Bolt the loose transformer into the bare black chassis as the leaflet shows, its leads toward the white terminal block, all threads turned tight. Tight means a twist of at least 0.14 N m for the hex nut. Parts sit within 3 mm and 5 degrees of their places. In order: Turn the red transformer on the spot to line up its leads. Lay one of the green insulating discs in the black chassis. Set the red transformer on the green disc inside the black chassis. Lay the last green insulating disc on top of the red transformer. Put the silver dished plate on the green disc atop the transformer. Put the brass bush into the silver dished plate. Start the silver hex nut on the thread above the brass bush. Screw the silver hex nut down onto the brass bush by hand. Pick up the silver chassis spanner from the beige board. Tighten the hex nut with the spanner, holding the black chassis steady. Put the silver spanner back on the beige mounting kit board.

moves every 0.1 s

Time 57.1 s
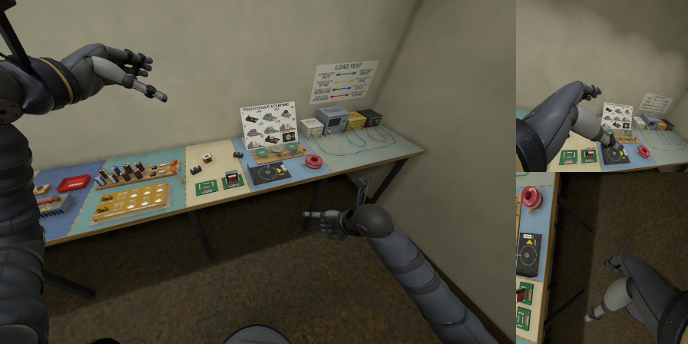C546 R551627331434559547571569514096t515488623i521606624m504606625r487607622l472604602e606617247 L448523351569544558547535419096t515512623i521394624m504394625r487393622l472396602e383578290 E506546

E520559
hold
hold
hold
hold
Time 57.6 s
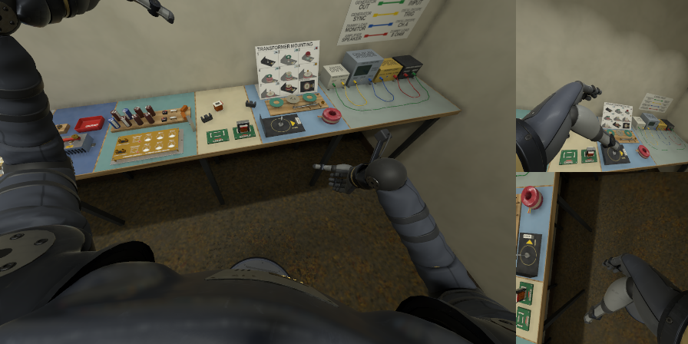C557 R558623331437559551572569509096t515488623i521606624m504606625r487607622l472604602e607613242 L456519357572544553541535415096t515512623i521394624m504394625r487393622l472396602e387575301 E510557

hold
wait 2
B502500498
B507500495
B513500491
B519500486
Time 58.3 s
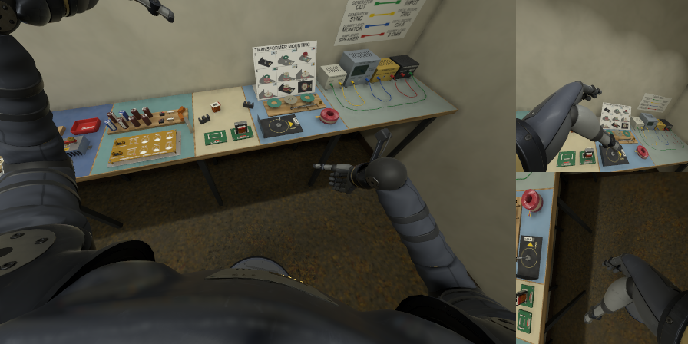C557 R558623331437559551572569509096t515488623i521606624m504606625r487607622l472604602e607613243 L456519357572544553541535416096t515512623i521394624m504394625r487393622l472396602e387575300 E510558

B525500481
B530499477
B535499474
L502500501 B540499471
B545499468
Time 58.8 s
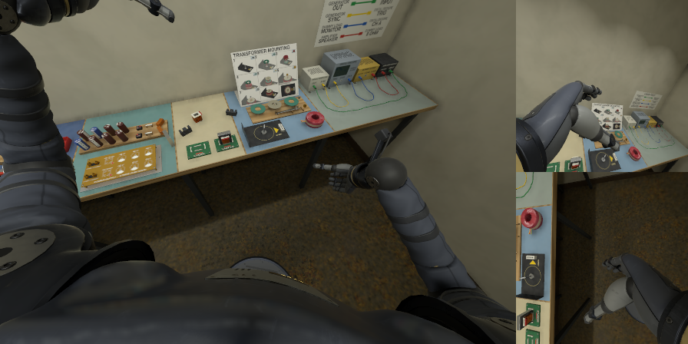C557 R558623331437559551572569509096t515488623i521606624m504606625r487607622l472604602e606613242 L456519357572544553541535416096t515512623i521394624m504394625r487393622l472396602e386575298 E510558

R501501501 B550498464
B554498461
B558498459
B562497456
B565497453
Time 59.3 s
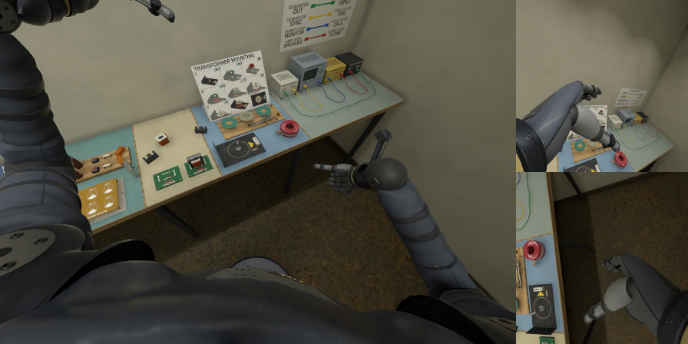C557 R558623331437559551572569509096t515488623i521606624m504606625r487607622l472604602e606613241 L456519357573544553541535416096t515512623i521394624m504394625r487393622l472396602e386575296 E510558

B567497452
B569497451
R501500500 B571496448
B572496448
B573496449
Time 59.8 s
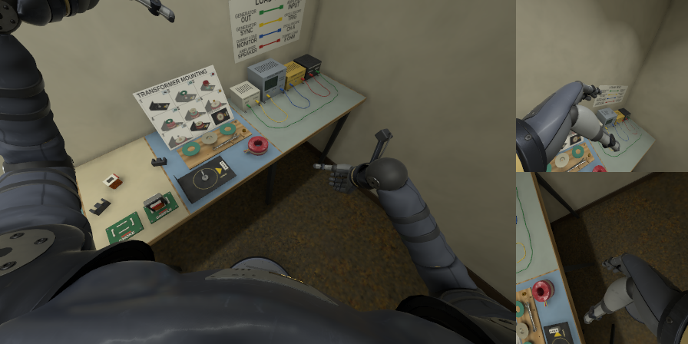C557 R558623331437559551572569509096t515488623i521606624m504606625r487607622l472604602e606613240 L456519357572544553541535415096t515512623i521394624m504394625r487393622l472396602e386575295 E510557

B574496449
B574496448
B573496448
B572496449
B570496450
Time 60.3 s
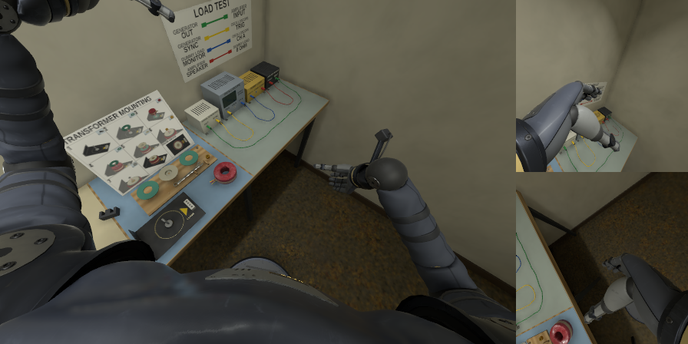C557 R558623330437559551572569509096t515488623i521606624m504606625r487607622l472604602e607613242 L456519357573544553541534415096t515512623i521394624m504394625r487393622l472396602e388575301 E510557

B568496452
B566497454
B564497456
B560497457
B556497459
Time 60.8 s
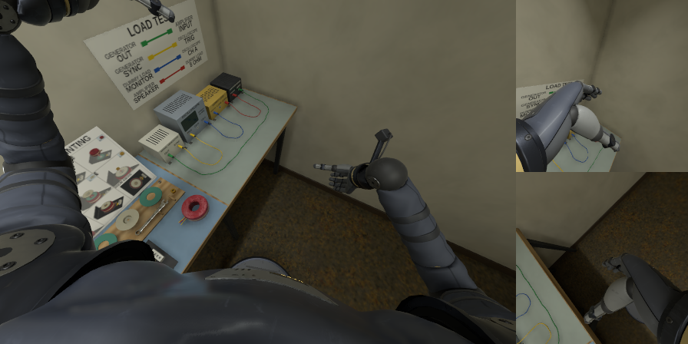C558 R558623330437559551572569509096t515488623i521606624m504606625r487607622l472604602e606613240 L456520357572544553541534415096t515512623i521394624m504394625r487393622l472396602e386574296 E510557

B552498464
B548498467
B544498470
B539498473
B534499479
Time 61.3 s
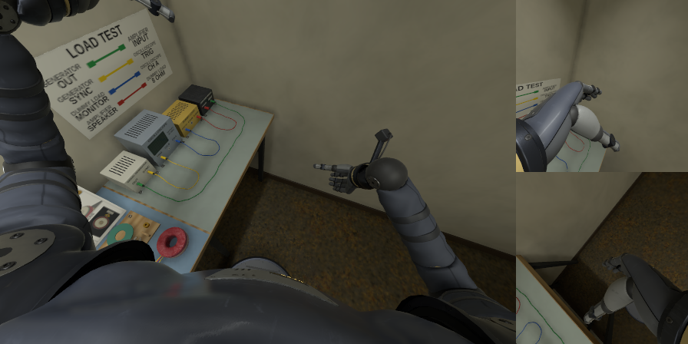C558 R558623330437559551572569509096t515488623i521606624m504606625r487607622l472604602e606613241 L456519357572544553541534415096t515512623i521394624m504394625r487393622l472396602e386574298 E510557

R499499499 B528499483
L498499497 B522499487
B516499490
R499499498 B511499494
B505499497
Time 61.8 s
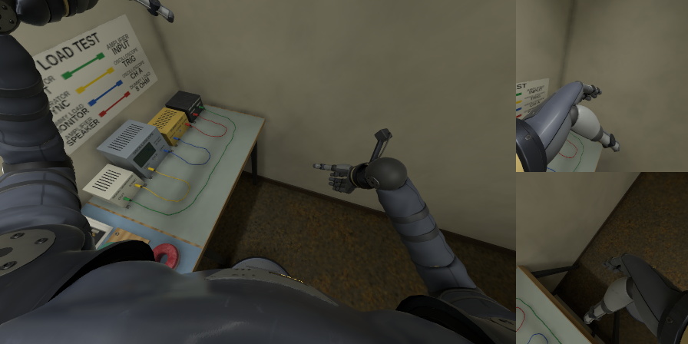C557 R557623331437559551572569509096t515488623i521606624m504606625r487607622l472604602e606613242 L456519357572544553541535415096t515512623i521394624m504394625r487393622l472396602e387575301 E510557

hold
B501499497
B502499495
B503499496
B504499497
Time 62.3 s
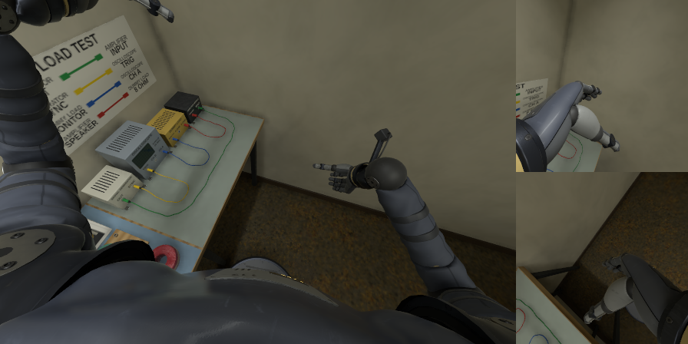C557 R557623331437559551572569509096t515488623i521606624m504606625r487607622l472604602e606613243 L456519357572544553541535416096t515512623i521394624m504394625r487393622l472396602e387575301 E510558

B505499496
B506499496
B506499497
B507499497
B508499496
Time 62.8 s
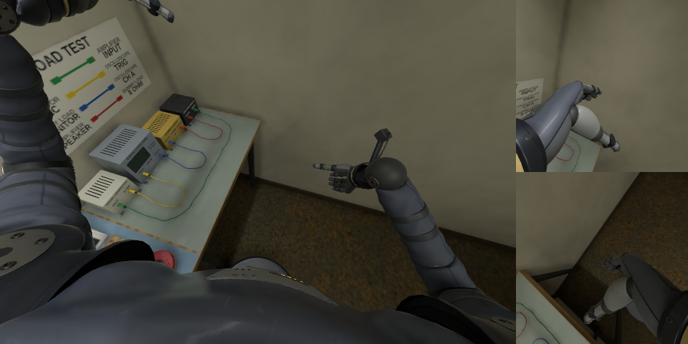C557 R557623331437559551572569509096t515488623i521606624m504606625r487607622l472604602e606613243 L456519357572544553541535416096t515512623i521394624m504394625r487393622l472396602e387575300 E510558

L501500500 B508499495
B509499495
B509499494
B510499495
B510499495
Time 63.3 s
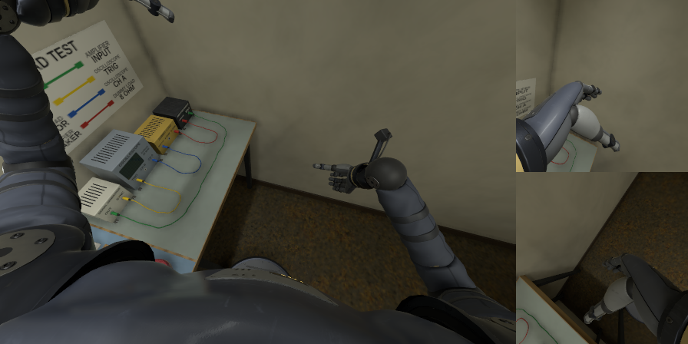C557 R557623331437559551572569509096t515488623i521606624m504606625r487607622l472604602e606613242 L456519357572544553541535415096t515512623i521394624m504394625r487393622l472396602e387575300 E510558

B510499494
B510499494
B511499494
B511500494
B511500495
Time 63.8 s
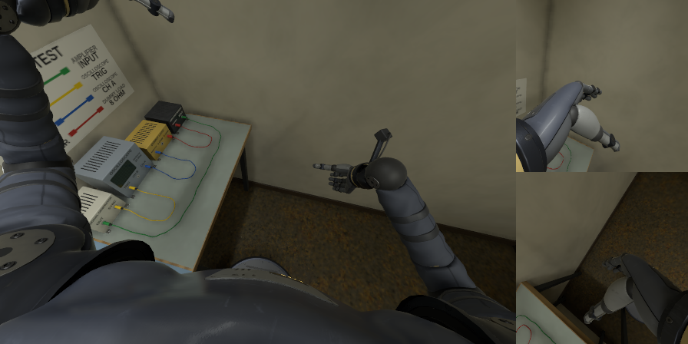C557 R557623331437559551572569509096t515488623i521606624m504606625r487607622l472604602e606613243 L456519357572544553541535415096t515512623i521394624m504394625r487393622l472396602e387575301 E510558

B510500494
B510500494
B510500493
B510500494
B509500494
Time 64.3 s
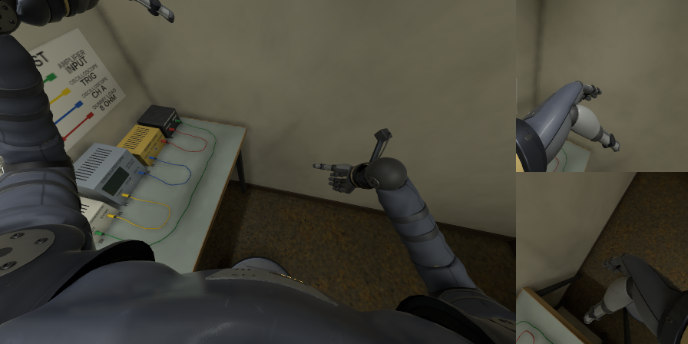C557 R557623331437559551572569509096t515488623i521606624m504606625r487607622l472604602e606613242 L456519357572544553541535415096t515512623i521394624m504394625r487393622l472396602e387575300 E510558

B508500494
B508500494
B507500494
B507500495
B506500495
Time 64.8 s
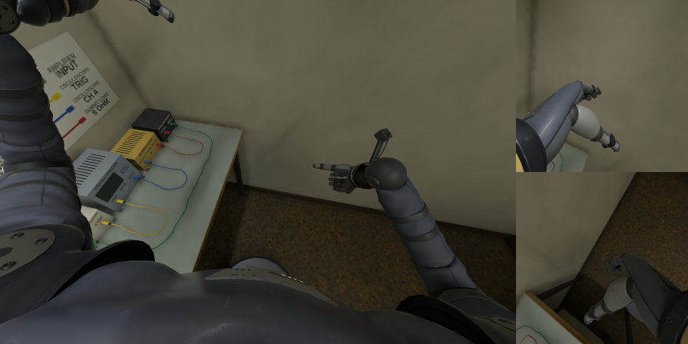C557 R557623331437559551572569509096t515488623i521606624m504606625r487607622l472604602e606613242 L456519357572544553541535415096t515512623i521394624m504394625r487393622l472396602e387575300 E510558

B505500496
B504500496
B503500496
B502500497
hold
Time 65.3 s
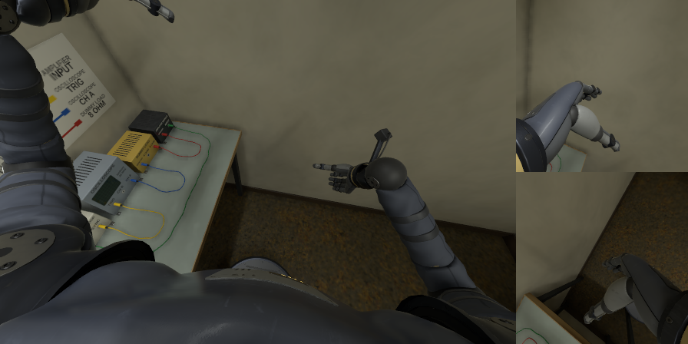C557 R557623331437559551572569509096t515488623i521606624m504606625r487607622l472604602e606613243 L456519357572544553541535415096t515512623i521394624m504394625r487393622l472396602e387575301 E510557

hold
hold
B500500500
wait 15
B500500504
B500500509
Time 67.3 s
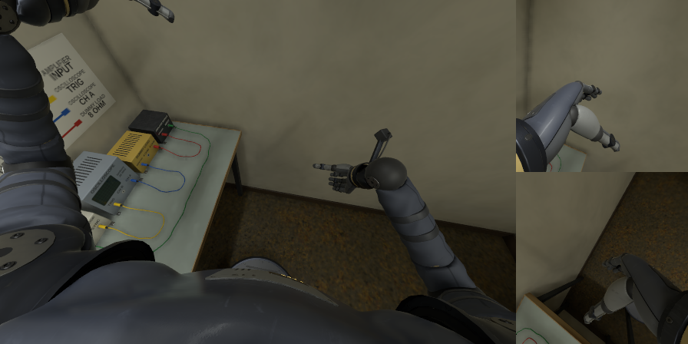C557 R557623331437559551572569509096t515488623i521606624m504606625r487607622l472604602e606613243 L456519357572544553541535415096t515512623i521394624m504394625r487393622l472396602e387575301 E510557

B500500516
B500500523
R499500500 B500500529
L498500499 B500500535
B500500540
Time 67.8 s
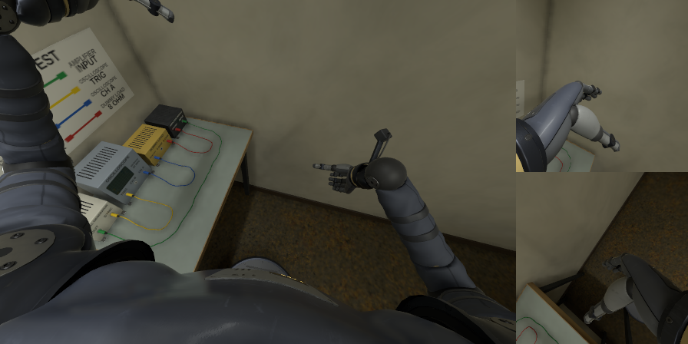C557 R557623331437559551572569509096t515488623i521606624m504606625r487607622l472604602e606613244 L456519357572544553541535415096t515512623i521394624m504394625r487393622l472396602e386575299 E510557

B500500545
R499499500 B500500550
B500500556
R499500500 B500500561
L499500500 B501500565
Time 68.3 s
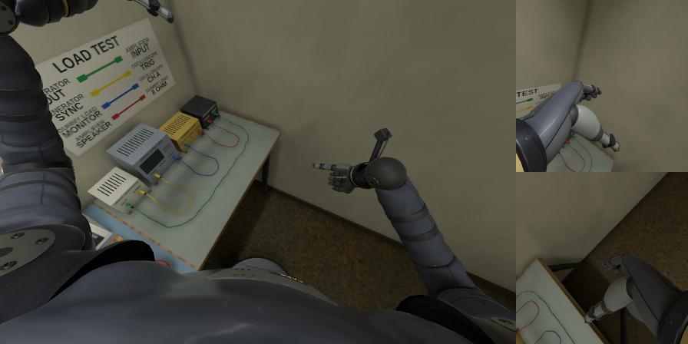C557 R557623331437559551572569509096t515488623i521606624m504606625r487607622l472604602e606613243 L456519357572544553541535415096t515512623i521394624m504394625r487393622l472396602e387575301 E510557

B501500568
B500500572
R500500500 B500500575
L499499498 B500500578
B500500580
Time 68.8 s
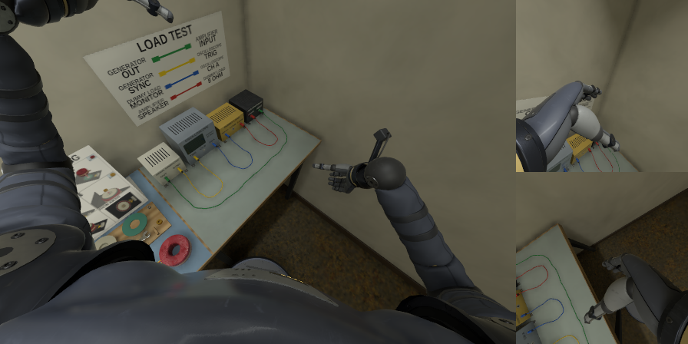C557 R557623331437559551572569509096t515488623i521606624m504606625r487607622l472604602e606613243 L456519357572544553541535415096t515512623i521394624m504394625r487393622l472396602e387575301 E510557

B500500582
B501500584
B501500585
B501500586
B500500586
